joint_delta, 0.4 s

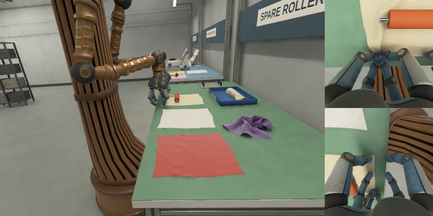R joints -51 -23 15 122 13 -96 -95, 320 -69 843, -3 13 -99, -70 71 11, 62, tips 0 -40 179, 41 0 179, 0 41 178, -41 0 179. L joints 3 -24 -22 121 -9 -100 150, 334 102 841, -1 0 -100, 70 -72 -1, 10, tips 0 23 177, 12 3 177, 2 -7 182, -5 6 182. Torso joints 546. Base. Camera 433 -1133 1186, -9 93 -34, 100 7 -7

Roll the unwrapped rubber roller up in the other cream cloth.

R500502499496500501501501t500499500i500500500m500500500r500500500 L500500500499501502500490t500496498i493497496m499515492r514494493 B500500500
